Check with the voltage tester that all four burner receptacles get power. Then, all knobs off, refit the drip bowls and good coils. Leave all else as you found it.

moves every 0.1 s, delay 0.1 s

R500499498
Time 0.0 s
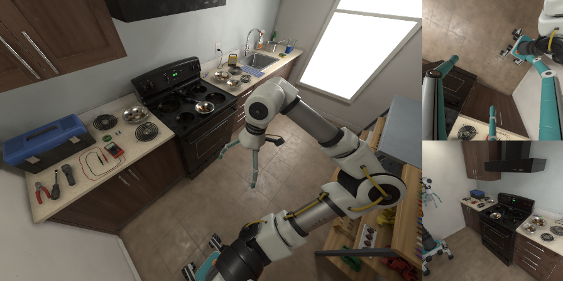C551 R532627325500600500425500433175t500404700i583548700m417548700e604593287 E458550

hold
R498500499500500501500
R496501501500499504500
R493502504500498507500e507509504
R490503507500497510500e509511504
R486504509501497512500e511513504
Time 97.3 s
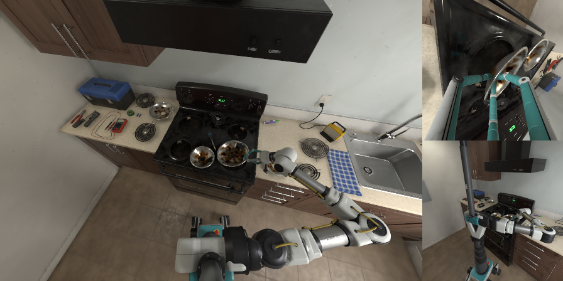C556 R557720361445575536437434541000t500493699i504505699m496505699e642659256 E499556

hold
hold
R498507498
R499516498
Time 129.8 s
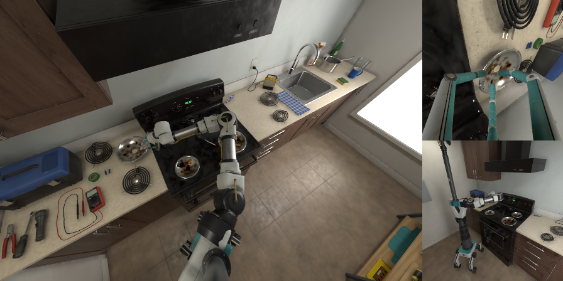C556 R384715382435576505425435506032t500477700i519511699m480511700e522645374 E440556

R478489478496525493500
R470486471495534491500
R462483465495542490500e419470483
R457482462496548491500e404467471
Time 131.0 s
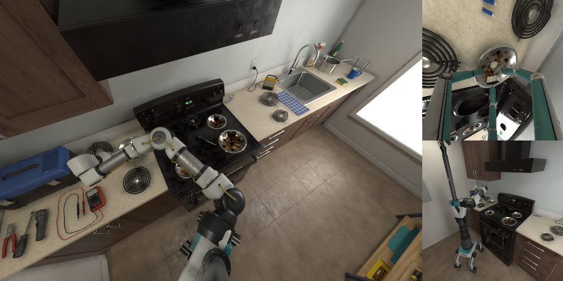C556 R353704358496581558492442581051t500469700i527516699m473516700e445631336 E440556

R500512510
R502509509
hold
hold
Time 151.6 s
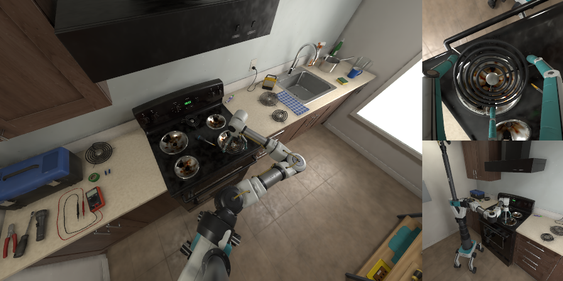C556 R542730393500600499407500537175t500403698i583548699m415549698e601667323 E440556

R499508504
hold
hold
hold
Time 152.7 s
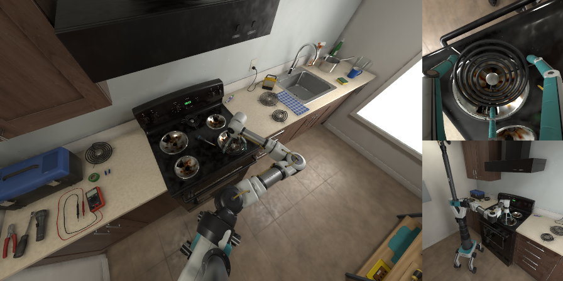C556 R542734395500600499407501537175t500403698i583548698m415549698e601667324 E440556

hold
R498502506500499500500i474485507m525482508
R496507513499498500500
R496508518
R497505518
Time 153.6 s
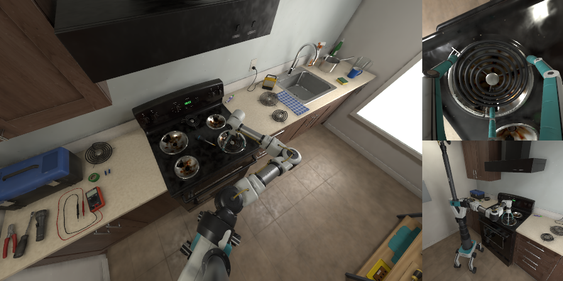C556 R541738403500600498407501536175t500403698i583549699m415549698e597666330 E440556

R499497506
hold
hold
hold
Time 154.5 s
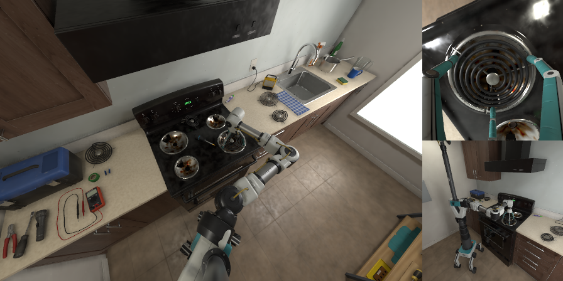C556 R541738408500600498407501536175t500405698i583549699m416550698e595665333 E440556

R499499509m559462506
R500498511
R500498513t499547508i440467506m556463506
Re493486510
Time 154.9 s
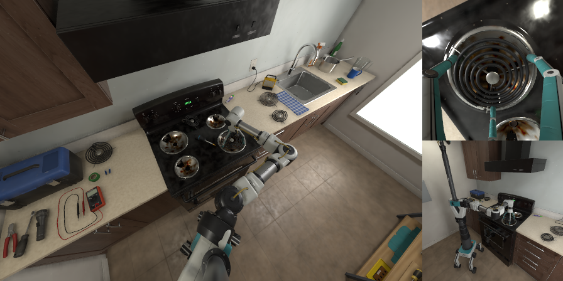C556 R541738411500600498407501536175t500403697i586546698m419548699e594664337 E440556

R500498509i437468506m557465505e495487507
R500498503
R499498497
R499497491
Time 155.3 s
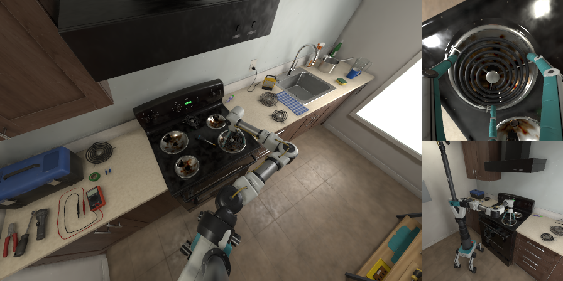C556 R542738412501600498407501537175t500402697i587546698m420548699e594661338 E440556

R499496487
R499496488t500547508i439466507m558465506
Ri442465506m560465506
Rt500545507i444463506m562465506
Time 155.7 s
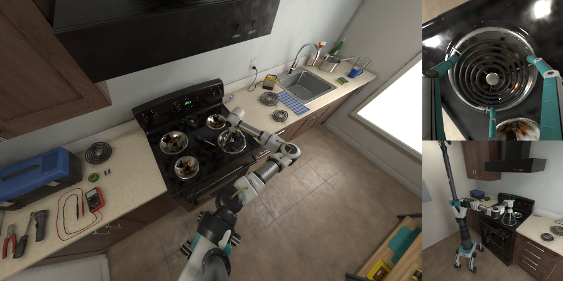C556 R542738408501600498407501535175t500404698i583548699m416549698e595660333 E440556

R498496491
Rt499544507i446463506m564466506
R498497491t499533507i459472507m548475508
R498497494t500511503i487491504m516492505
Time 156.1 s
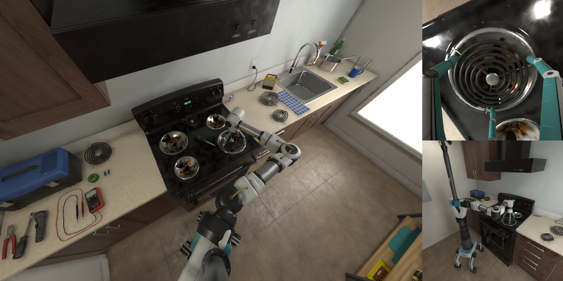C557 R541738407501600498406501535175t500404698i582548699m415549698e594660332 E440556

R498497497t500499500i501500500m501500500
Rt500499500i502500500m501500500
R499495498t500499501i503501500m501500500
R500490498t500499500i503501499m500501499
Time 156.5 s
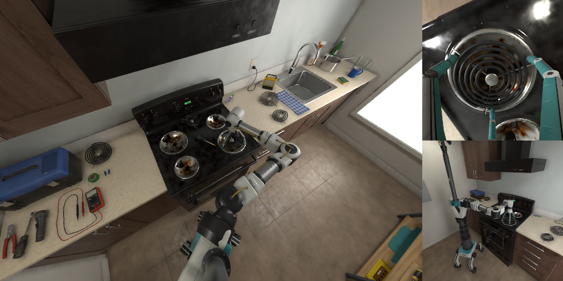C556 R541737408501600498406502535175t500401697i583549699m411551696e594660333 E440556

R500482499t500495498i505503497m497502497
R501472499t500490495i508504495m492505493e497502504
R501465500t500493496
R501466499t500498498m497502498
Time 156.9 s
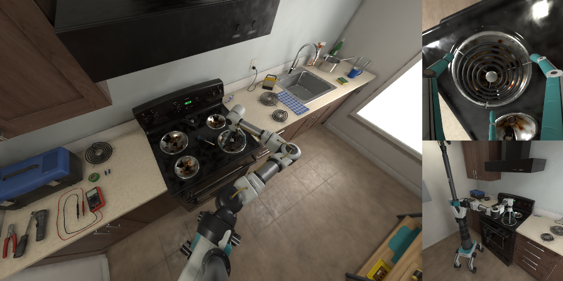C556 R541731408500600498407501536175t500393694i591553695m405555691e595660334 E440556

R500472499t500501500m501499502
R499483499m503498503
Rm504498504
Rm503498502
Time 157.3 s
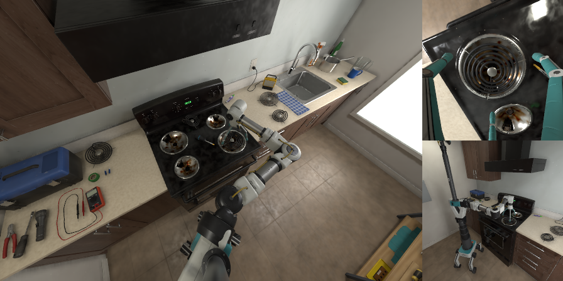C556 R541722409500600498407501536175t500393693i593554694m406554692e595660335 E440556

hold
hold
B499498500
B495491500
B488480500
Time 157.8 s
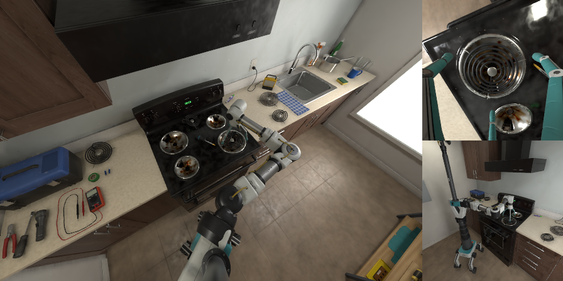C556 R542722409500600498407501536175t500393693i593554694m408553693e595660335 E440556

B482469500
B477459500
B472451500
B468445500
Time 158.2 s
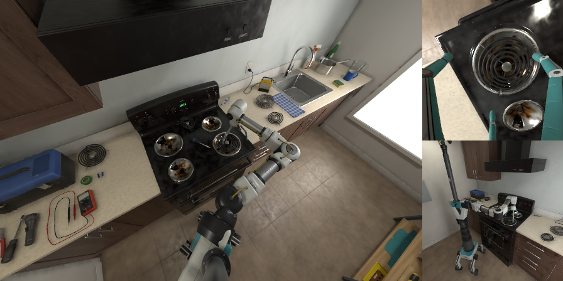C556 R543722411501600498407501536175t500393693i593554694m408553693e594660337 E440556

B466442500
B465441500
R499497497500499500500 B465441500
B467443499
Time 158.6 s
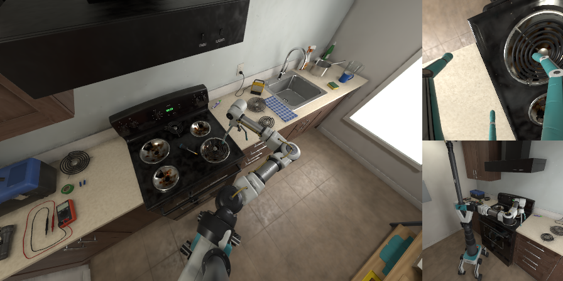C556 R542723410500600498407501536175t500393693i593554694m408553693e591660334 E440556

B470448499
B473454500
B477461500
B483470500
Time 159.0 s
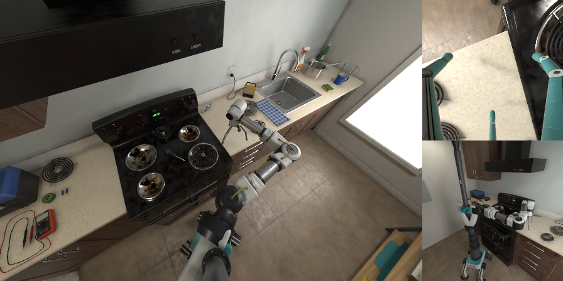C556 R541723408500600498406501535175t500393693i593554694m408553693e591660332 E440556

B489481500
hold
hold
hold
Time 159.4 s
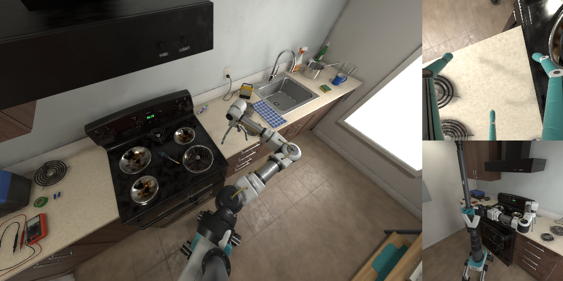C557 R540722406500600498406501535175t500393693i593554694m408553693e593659331 E440556

hold
hold
hold
hold
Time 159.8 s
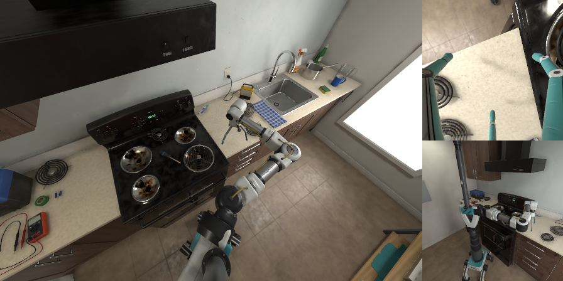C556 R541722408500600498406501535175t500393693i593554694m408553693e595660335 E440556

R500500500
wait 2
E502500
E519500
E547500
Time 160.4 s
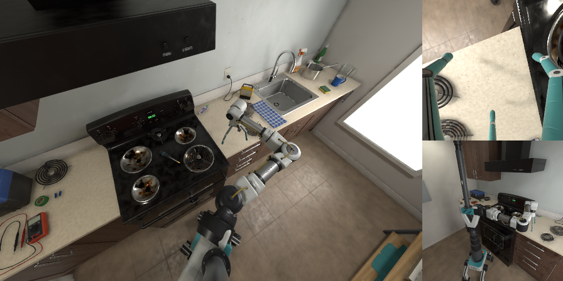C556 R542722409500600498406501535175t500393693i593554694m408553693e595660335 E440556

E576500
E590500
E581500
E554500
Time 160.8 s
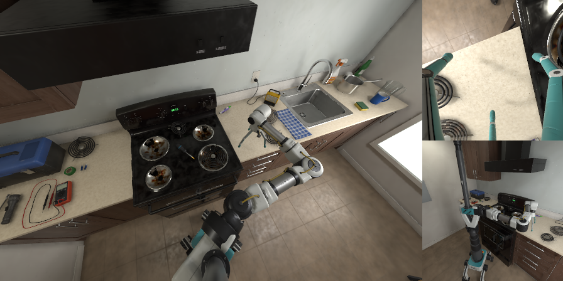C556 R582722393500600498417501556175t500393693i593554694m408553693e616660309 E454556

hold
hold
hold
hold
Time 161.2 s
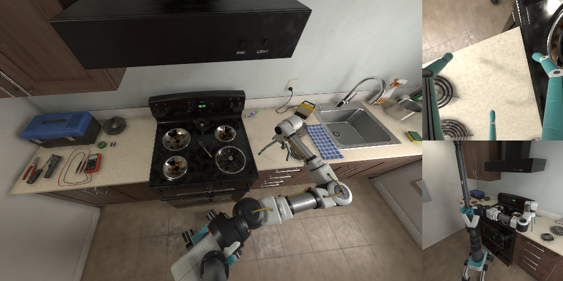C556 R609722376499600498429501570175t500393693i593554694m408553693e627660286 E464556

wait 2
R511496499501505498500t500503502i496497503m502499502
R525493500503512495500t500509505i491494506m506497505
R546488500506521491500t500512506i488493505m510495506
R561485500508527488500t500511504i488493503m511494504e502497488
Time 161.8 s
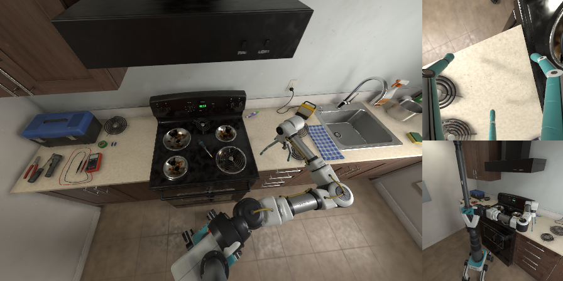C556 R612722375500600498431501573175t500396695i590552695m409552695e628659285 E464556

R573483500511532486500t500509501i490495500m510494501e502498486
R577483501513534485500t500511500i490495500m510494500e502500486
R576486502514533486500t500510500i496498500m508495500e502499487
R570491502514529488500t500505500i497498500e501499491
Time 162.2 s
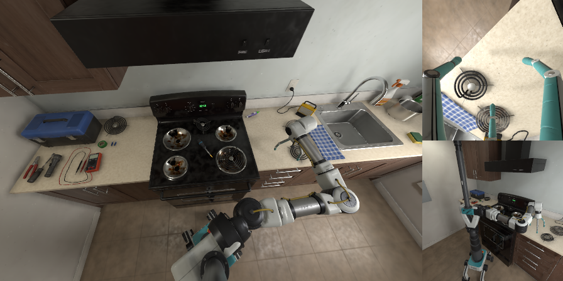C556 R638716376517598507463500593159t500413700i572542699m425543699e629658279 E464556

R551504502510520492500t500503500i494496501m505497501e500502497
R530516502t500512502i482489503m516491503
R512518503502503498500t500504501i496497501m505497501
R505513502t500496499i507504498m495503498
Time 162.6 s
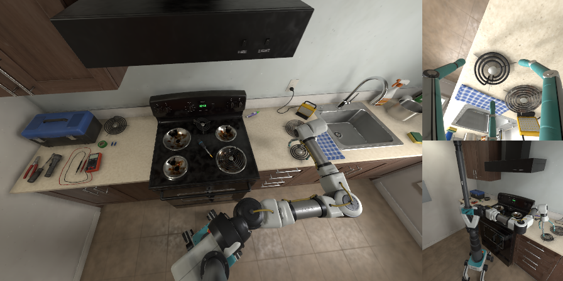C556 R659716377530595512489491599136t500423700i563536701m436537701e629657276 E464556

hold
hold
Ri502501500m498501500
R498499499
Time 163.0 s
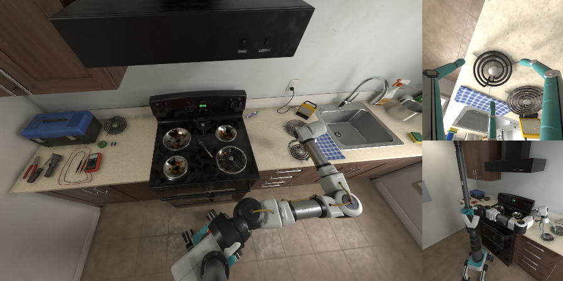C556 R661719377530594512490490599147t500420699i569540699m431540699e629658276 E464556

hold
R499501499
R502508501
R505517504500499499500
R508527506
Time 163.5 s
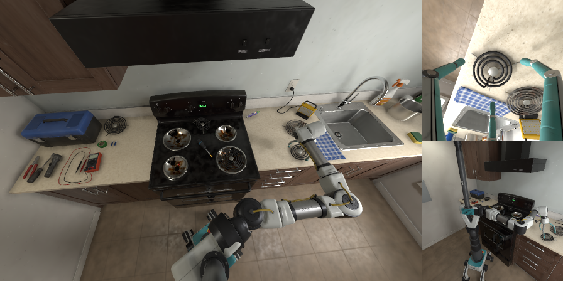C556 R661721378530594512490490599148t500420699i570540699m430540699e629658276 E464556

R509531506
R508529504
R506522503
R503512501
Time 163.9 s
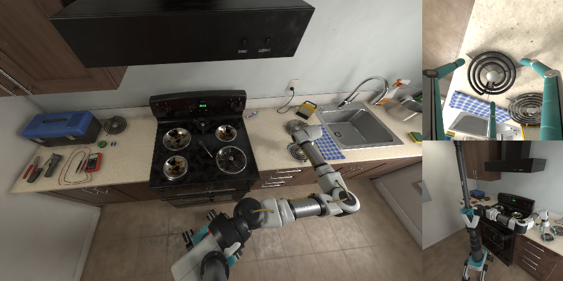C556 R664730379531594512489491599148t500420699i570540699m430540699e629658278 E464556

R501505500
R500501499t500503500i497499500m503498500
Rt500509500i493496500m508496500
Rt500512500i488493500m511494500
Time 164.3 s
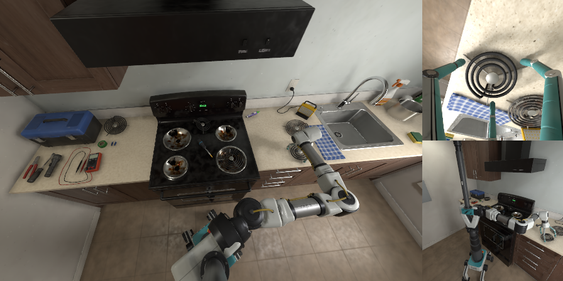C556 R665733380530594513489490599145t500422699i569540699m432539699e629659279 E464556

Rt500512500i488493501m511494500
Rt500504500i496498501m506496501
Rt500511501i486492502m516490502
Rt500519502i476485502m526483502
Rt500521501i474484501m528482501
R499497499e499504504
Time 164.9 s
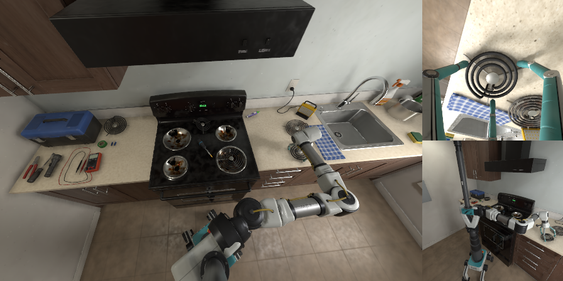C556 R665733380531594513489490599131t500429699i562536699m437536699e629659279 E464556

R499488499i475485501e500503505
R499475499e499500504
R498456500e500495505
R498446498e499493506
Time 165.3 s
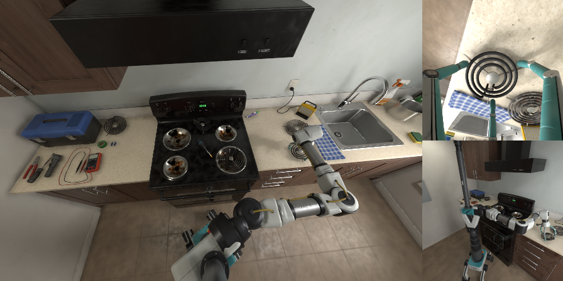C556 R665729380531594513489490599131t500429699i562536699m438536700e629659278 E464556

R497445500e499493508
R498457499
R498473500
hold
